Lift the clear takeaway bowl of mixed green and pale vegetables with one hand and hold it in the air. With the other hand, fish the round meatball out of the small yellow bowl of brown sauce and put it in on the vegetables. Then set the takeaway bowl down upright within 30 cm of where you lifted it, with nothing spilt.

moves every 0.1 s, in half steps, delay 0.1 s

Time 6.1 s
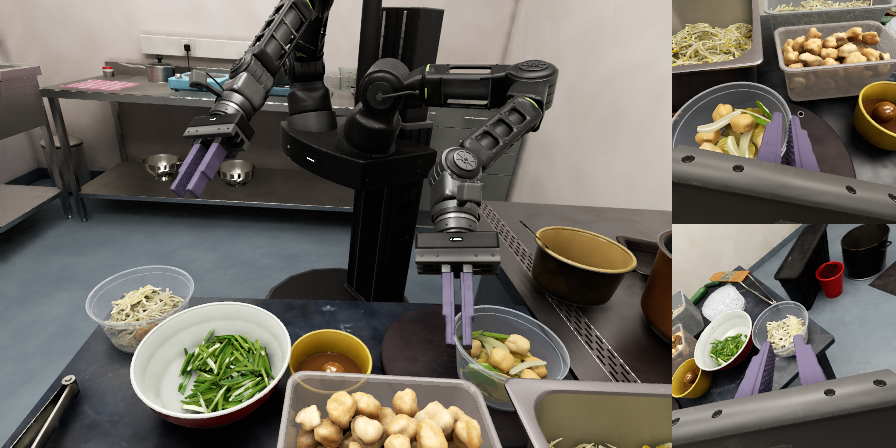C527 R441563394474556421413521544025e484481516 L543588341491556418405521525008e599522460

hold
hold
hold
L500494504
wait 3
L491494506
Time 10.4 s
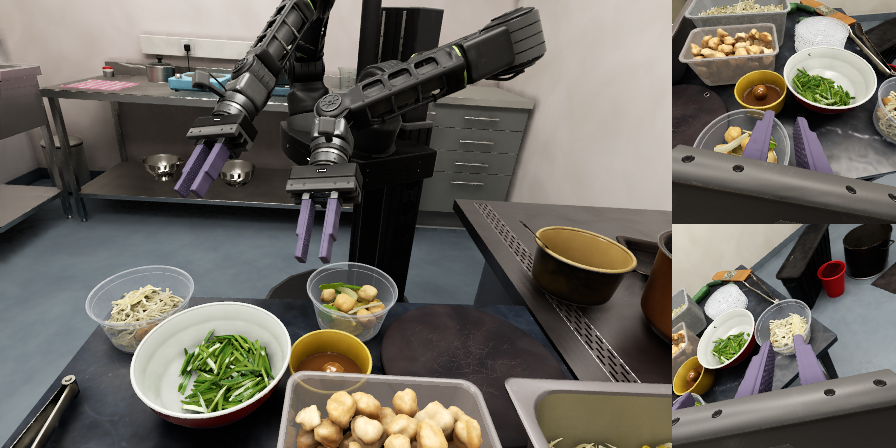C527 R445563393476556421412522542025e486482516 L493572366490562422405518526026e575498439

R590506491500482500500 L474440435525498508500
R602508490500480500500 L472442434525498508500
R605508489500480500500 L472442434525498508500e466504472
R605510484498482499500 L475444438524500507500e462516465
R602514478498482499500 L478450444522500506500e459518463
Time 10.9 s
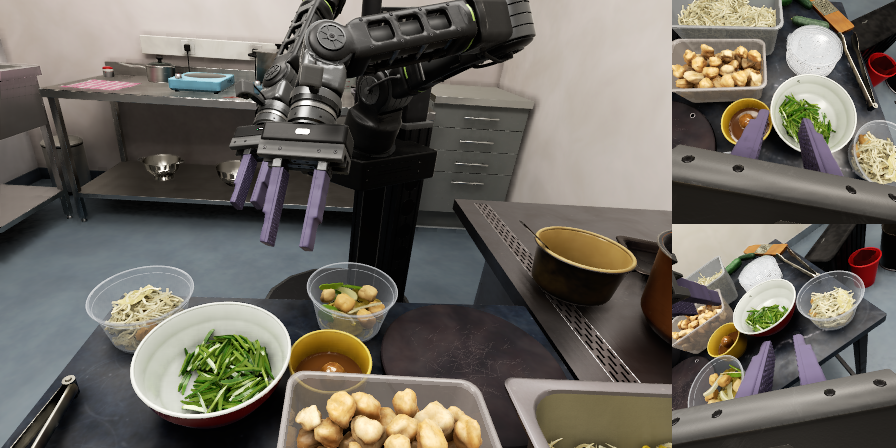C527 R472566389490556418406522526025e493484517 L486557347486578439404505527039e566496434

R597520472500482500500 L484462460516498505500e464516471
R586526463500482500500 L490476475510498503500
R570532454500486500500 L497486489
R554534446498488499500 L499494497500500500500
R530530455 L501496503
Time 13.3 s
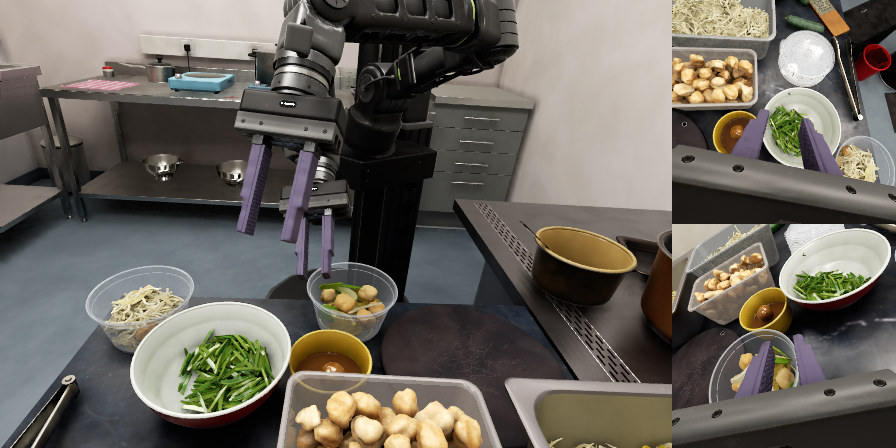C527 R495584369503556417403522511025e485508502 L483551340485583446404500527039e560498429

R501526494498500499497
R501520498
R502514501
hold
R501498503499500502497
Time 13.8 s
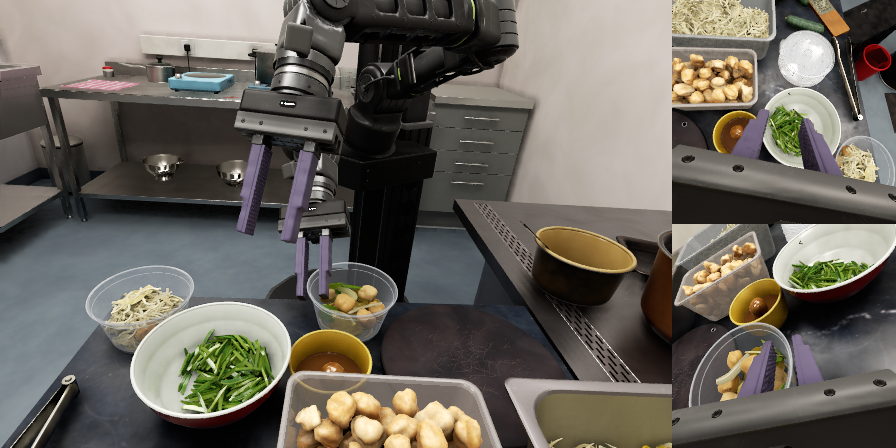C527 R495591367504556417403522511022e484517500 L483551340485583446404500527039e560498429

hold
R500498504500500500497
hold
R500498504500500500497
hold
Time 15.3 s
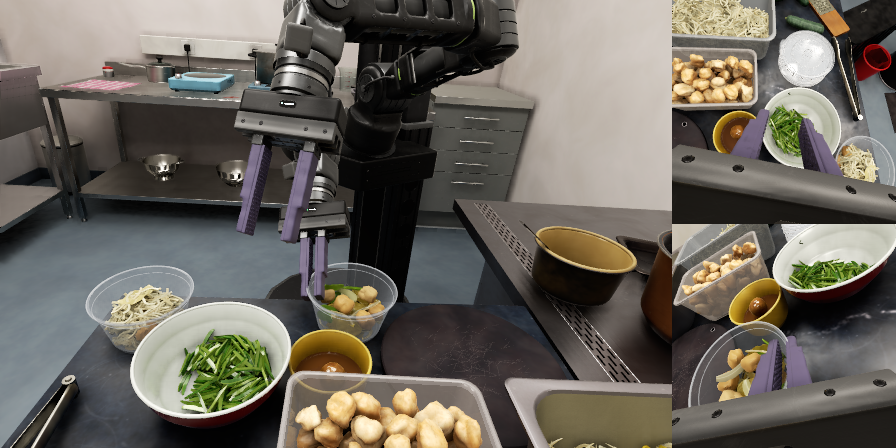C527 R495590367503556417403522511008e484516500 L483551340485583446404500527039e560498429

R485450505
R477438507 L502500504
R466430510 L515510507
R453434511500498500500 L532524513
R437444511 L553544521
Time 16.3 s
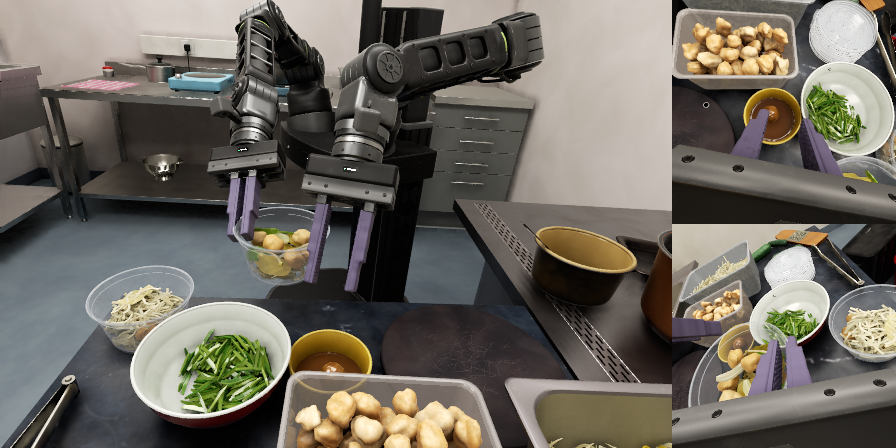C527 R466569371506556417403521508008e456502506 L503572346485583446404500527039e576502437

R453496509 L516568486
R470496507500498500500 L505544489
R487496506 L500520496
hold
L502496501
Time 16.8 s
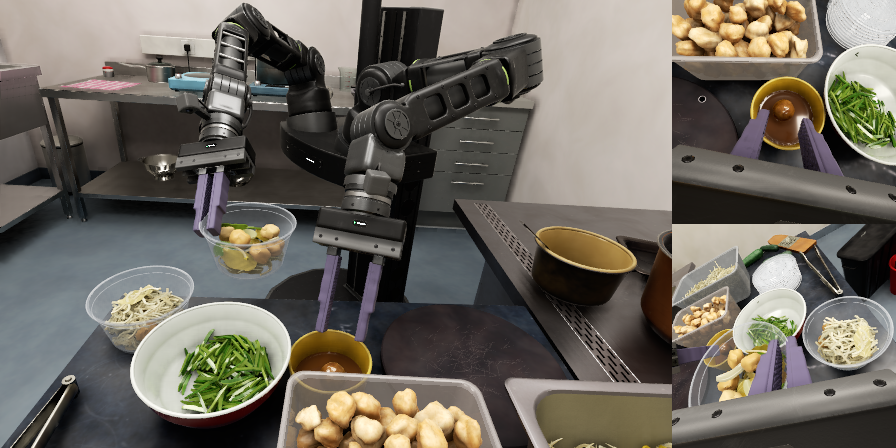C527 R456568372507556417402521506008e445505509 L505586343485583446404500527039e577510435

hold
hold
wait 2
R503498502
hold
hold
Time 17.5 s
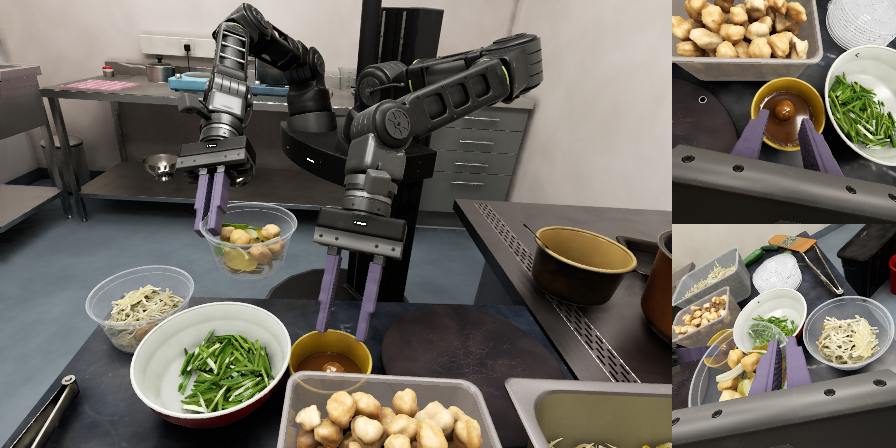C527 R457568372507556417403521506008e445505509 L505586342485583446404500527039e577510435

hold
L499512495497500501500
L495526485495500501500
L493532481493500500500
L493532481495500501500
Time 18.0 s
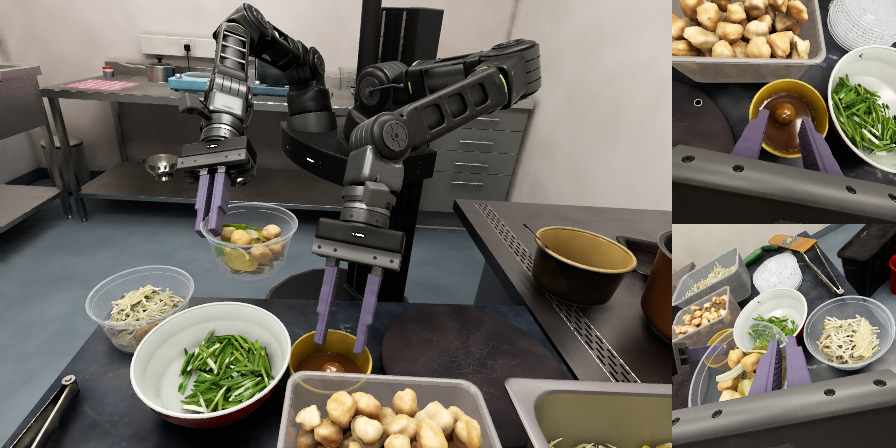C527 R457569372507556417403521506008e445505509 L504591339485581443404500527039e576514433

L495528481
L496524484
L497520486498500499500
L496518488
L498514492
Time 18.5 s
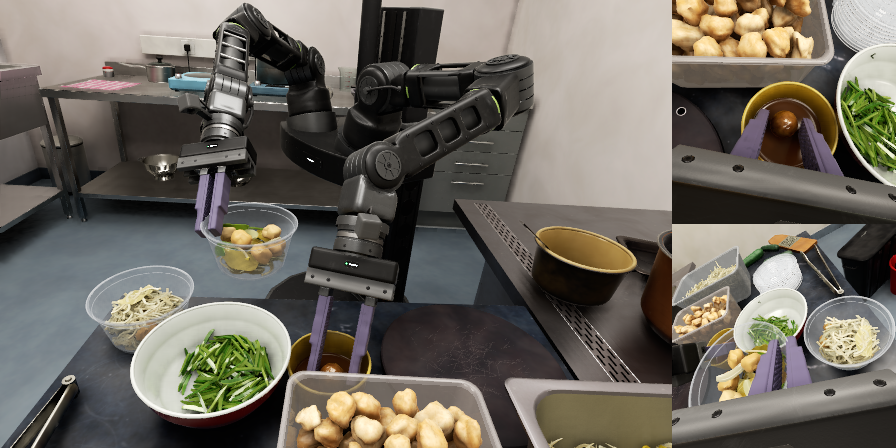C527 R457568372507556417403521506008e445505509 L503597335485580442404501527039e573519430

L499512497500500500497
hold
L501494505
hold
hold
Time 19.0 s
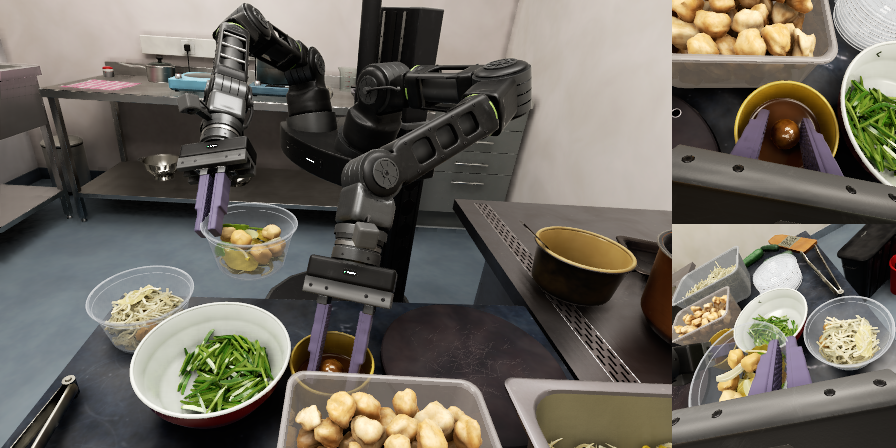C527 R457568372507556417403521506008e445505509 L503599334485580442404501527036e573520429

L499498502500500500497
hold
L501498503500500500497
hold
hold
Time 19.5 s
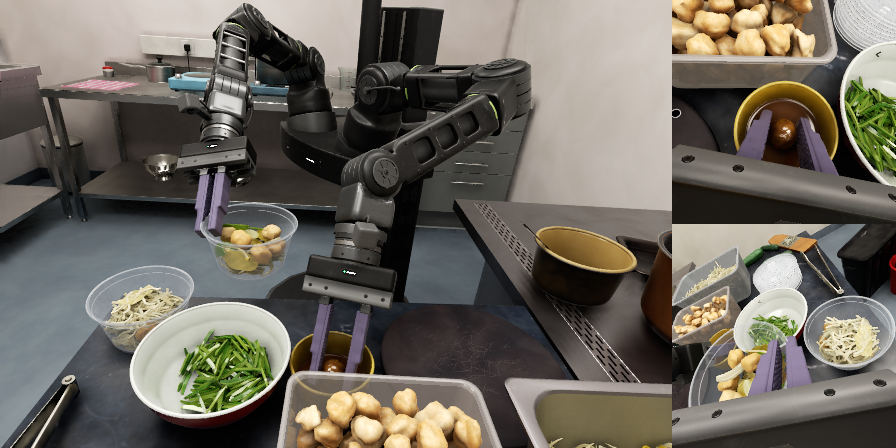C527 R457568372507556417403521506008e445505509 L503599334485580442404501527032e573520429

hold
L501496503500500500497
hold
hold
hold
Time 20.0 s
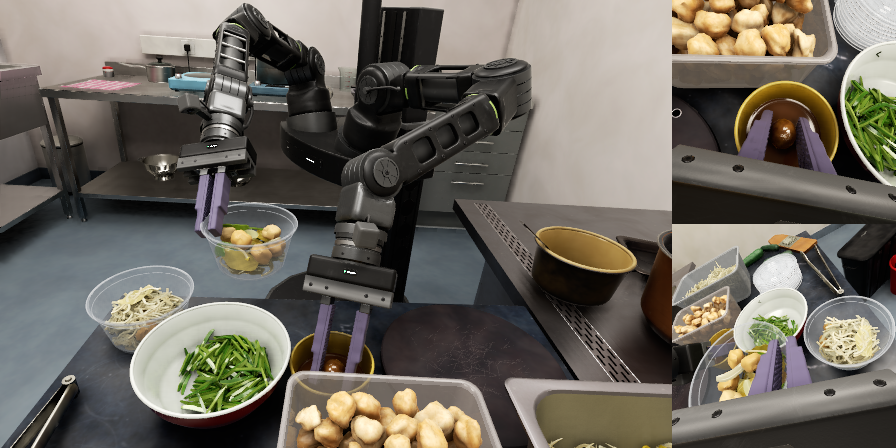C527 R457568372507556417403521506008e445505509 L503599334485580442404501527030e573520429

L501478503
L500456507499500502497
L498432515499504502500
L491414523499508502500
L475408537499516502500
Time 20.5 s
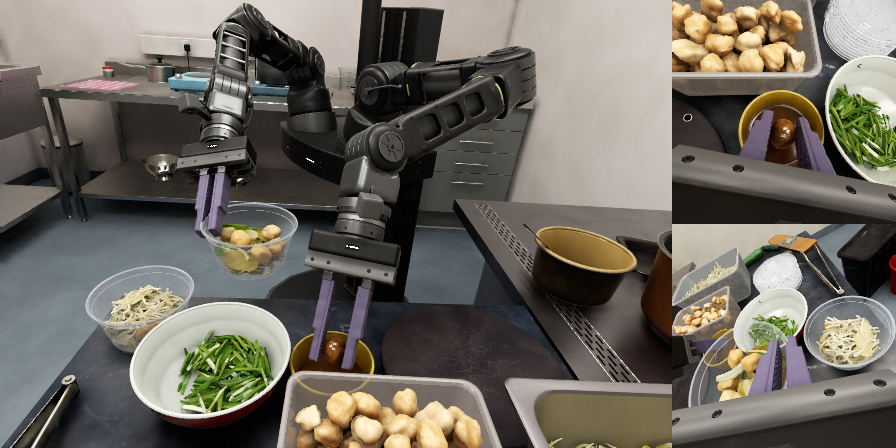C527 R457568372507556417403521506008e445505509 L503588336483580442404500528029e574515431

L461410549496524502500
L457410556495528504500
L456412557497530505500e521480527
L456422557497532505500
L457432556495534504500
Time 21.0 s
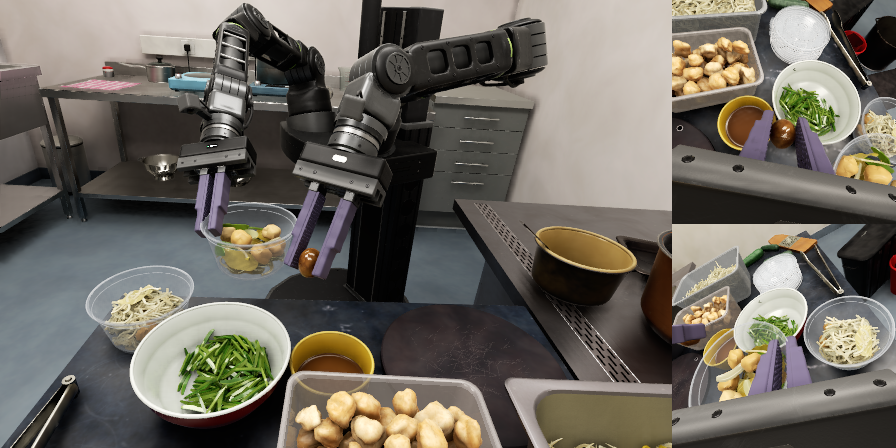C527 R457568372507556417403521506008e445505509 L492564349467577446414498550029e579504439

L460448551494536506500
L463464545496536507500
L468478541496536507500
L470484542496538507500
L471490541494538506500
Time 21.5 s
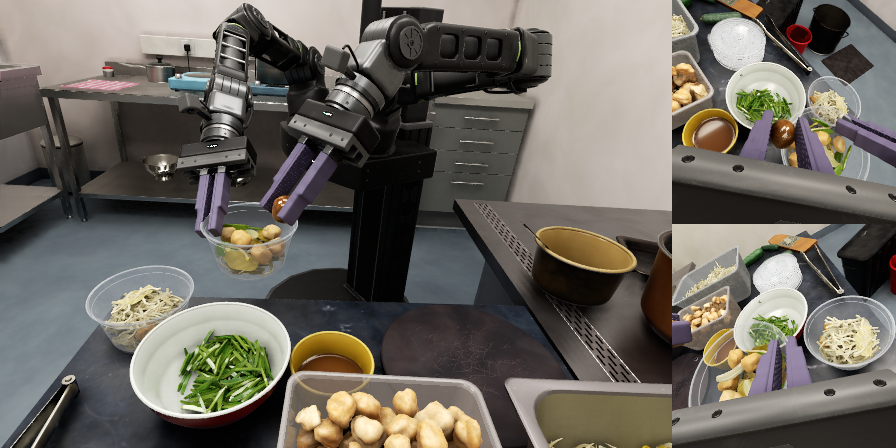C527 R457569372507556417403521506008e445505509 L482554362447573457435498576029e584508443

L472494539494536506500
L473500540497536505500
L474506538497536505500
L479526534495532504500
L483544527495526504500e499534495
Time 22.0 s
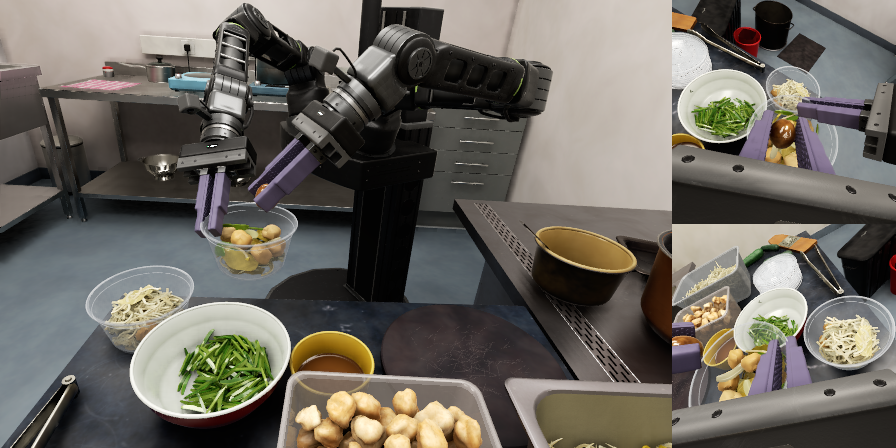C527 R457568372507556417403521506008e445505509 L474556372430568476467499594029e586524441

L489550519498516503500e499522497
L495548511499508502500e502510501
L499538506e500500500
L502526504500500500512e502494504
Re505502499 L501512503
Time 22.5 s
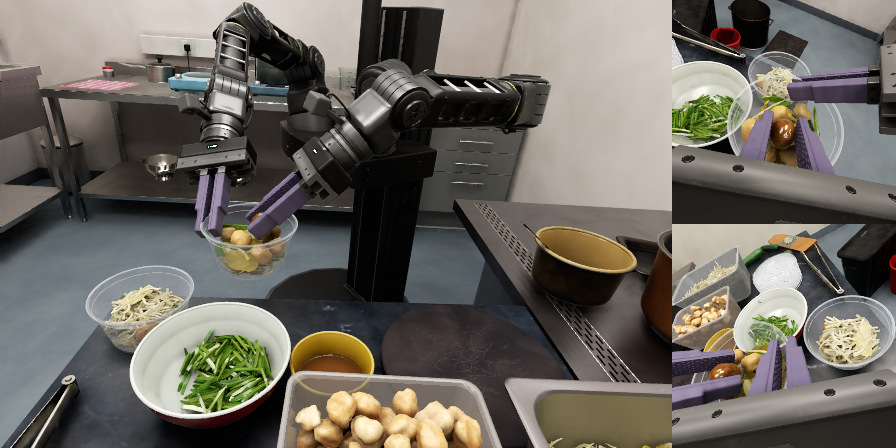C527 R457568372507556417403521506008e445504509 L472567375428566481475500597029e587526441

hold
L501496503
hold
hold
hold
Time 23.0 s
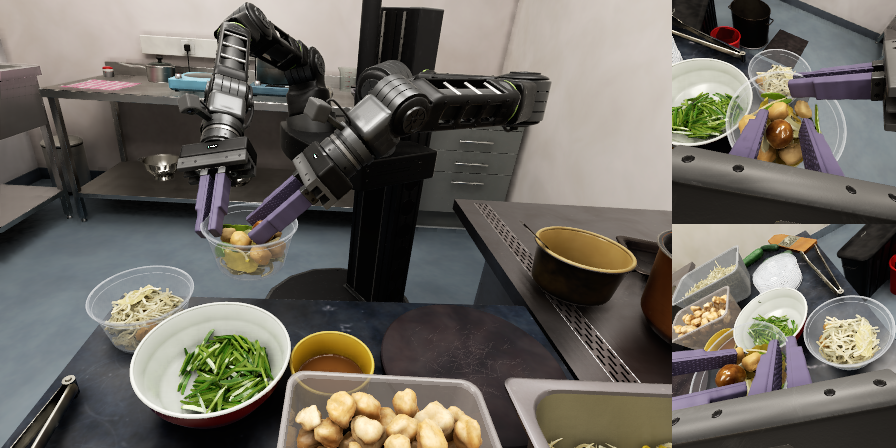C527 R457569372507556417402521506008e446504509 L472568375428566481475500597041e587525441

hold
hold
hold
hold
hold
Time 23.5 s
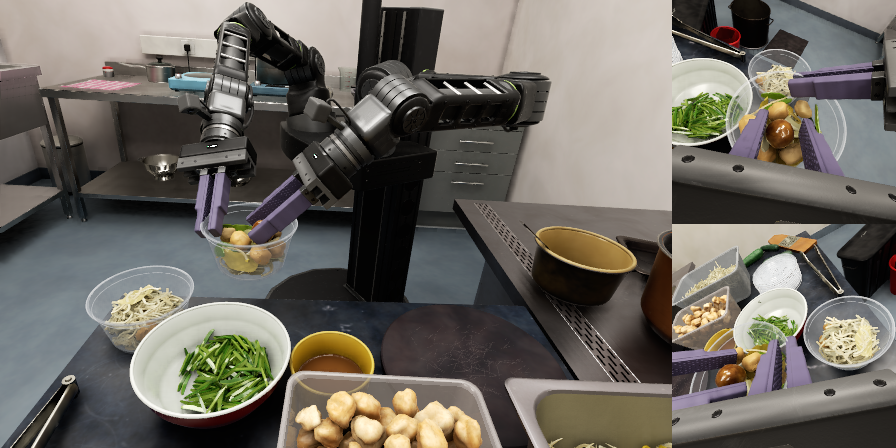C527 R457569372507556417402521506008e446504509 L472568375428566481475500597041e587525441

L505484503
R500496504 L510468503501500498500
L515446502
R503496502 L524430496500496500500
R516500500 L535430477499490502500
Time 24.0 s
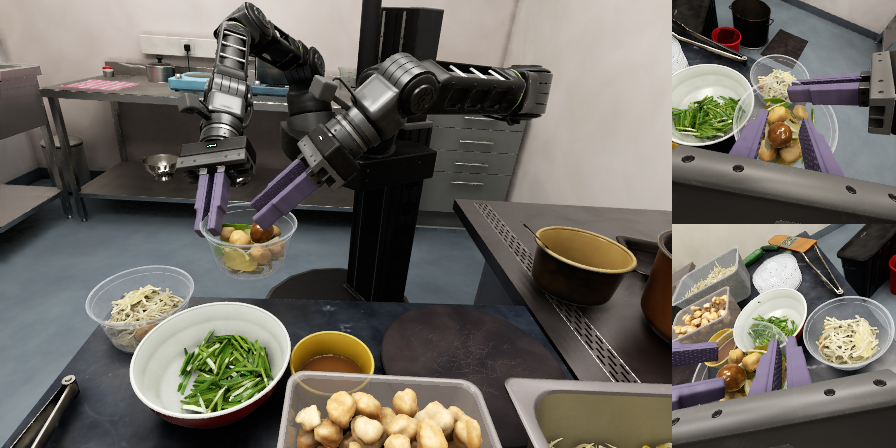C527 R456568372507556417402521506008e446504509 L475560375428567481474500597041e587522442

R534506497499498497500 L543440456498486503500
R555512494500494500500 L546456444498484503500
R574516489500492500500 L541470441498482503500
R592520488498492499500 L531482453498484503500
R599524488498492499500 L520488470499490502500
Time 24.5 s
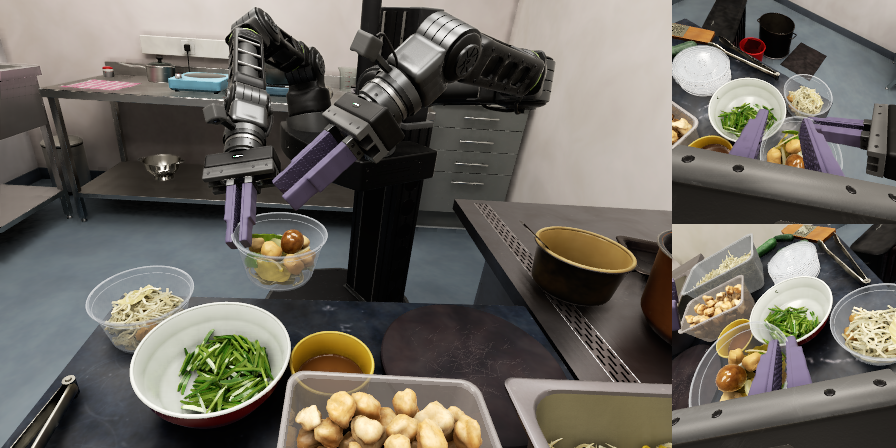C527 R470572369511556418402522502008e451507506 L486548361430565470461500592041e588518444

R599528488501492498500 L510492487
R589532488501492498500
R568542492500494500500 L501498503
R548548494498496499500
R529548499
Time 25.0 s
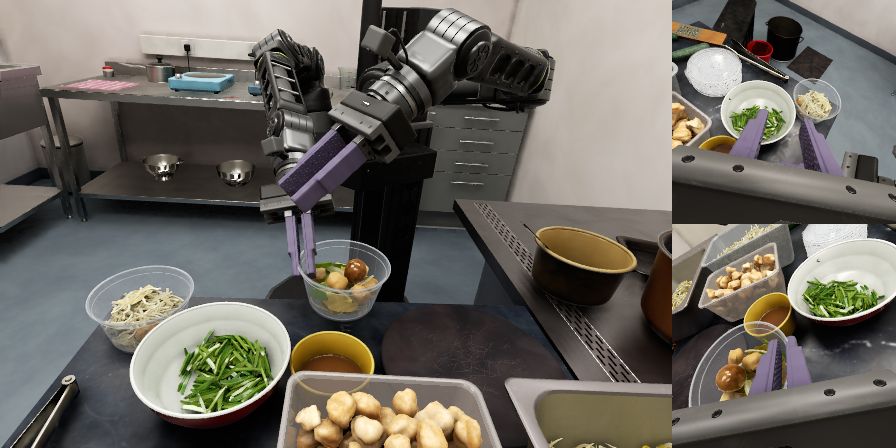C527 R494584365517556419403522495008e466520500 L488547358431565468458500591041e588517444

R513540501
R505528503
R502518504
R500506504
hold
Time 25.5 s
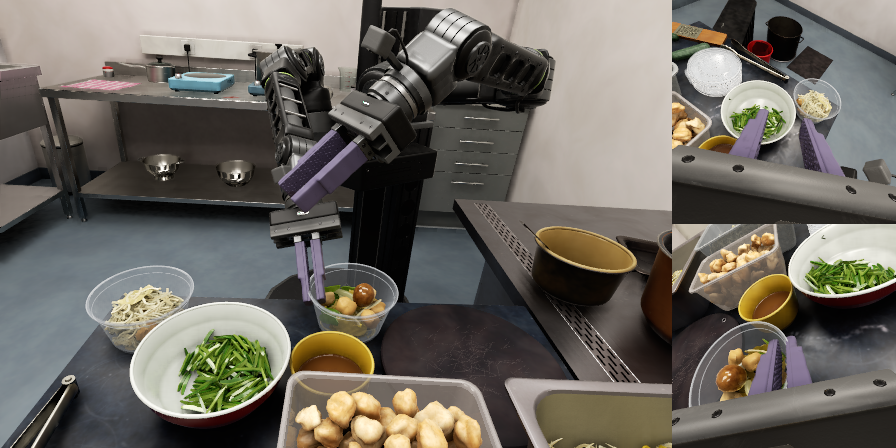C527 R496591365517556419403523495008e468525499 L488547358431565468458500591041e588517444

hold
hold
hold
hold
R501504505501500503519
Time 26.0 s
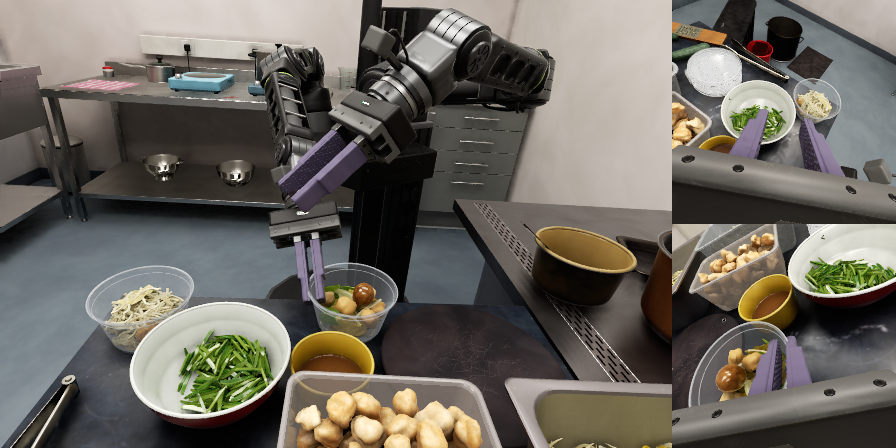C527 R496591365517556419403523495008e468525499 L488547358431565468458500591041e588517444

hold
R502494508
R502474513502500501500
R498446522
R497436536
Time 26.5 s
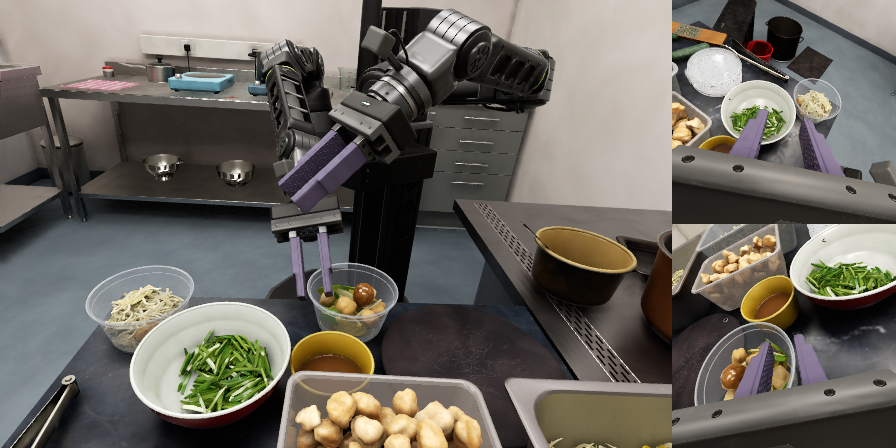C527 R496588366516557419402521495027e468522499 L488547358431565468458500591041e588517444

R500448558500498500500
R498470581
R491482588e567398543
R490484583
R492490563
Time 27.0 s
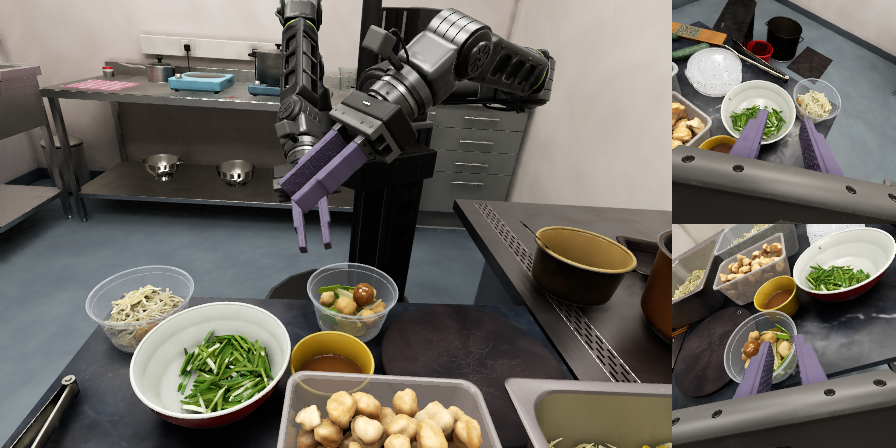C527 R494577386517556419402522495027e480489510 L488547358430565468458500591041e588517444

R496494542
R499498521
hold
hold
R501500503500502500500
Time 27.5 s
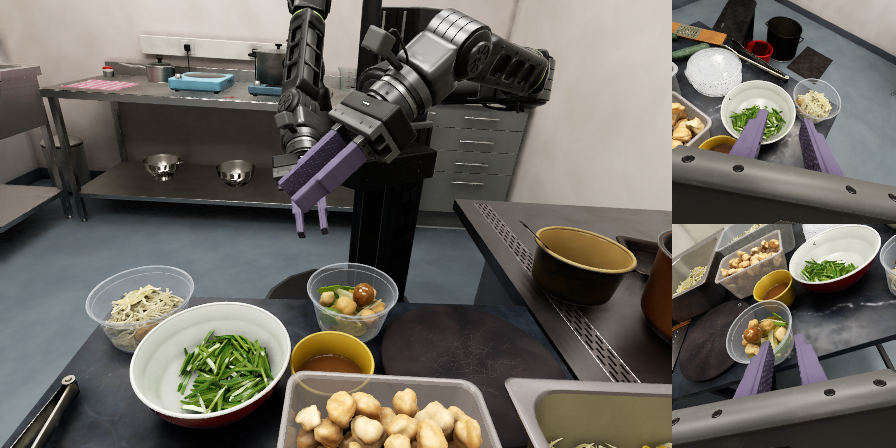C527 R494577391517557419402521495027e482485513 L488547358431565468458500591041e588517444

hold
hold
R501498503
hold
hold
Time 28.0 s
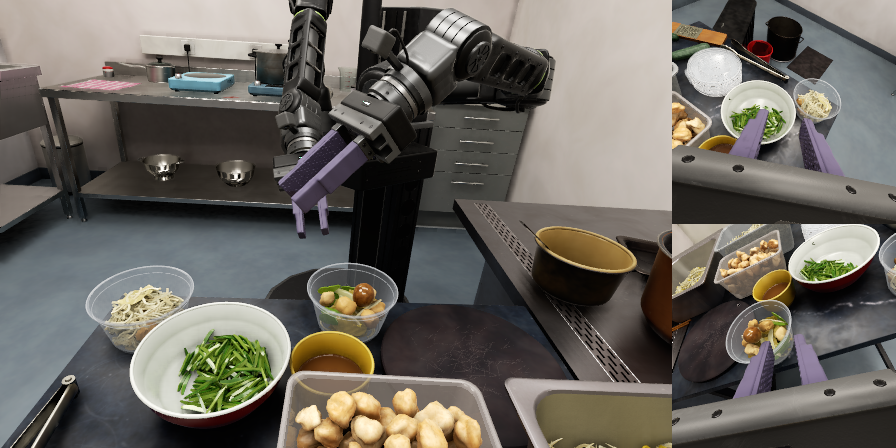C527 R494577391516557419402521495027e483485513 L488547358431565468458500591041e588517444

hold
hold
hold
hold
hold
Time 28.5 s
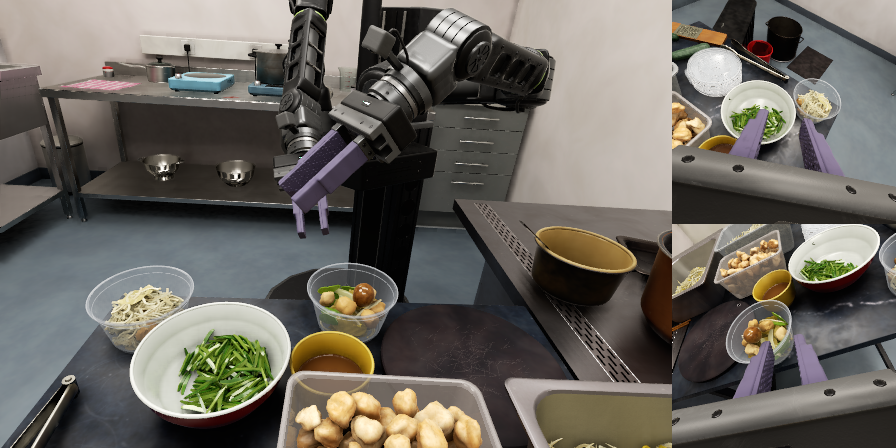C527 R494577391516557419402521495027e483485513 L488547358431565468458500591041e588517444

hold
hold
hold
hold
hold
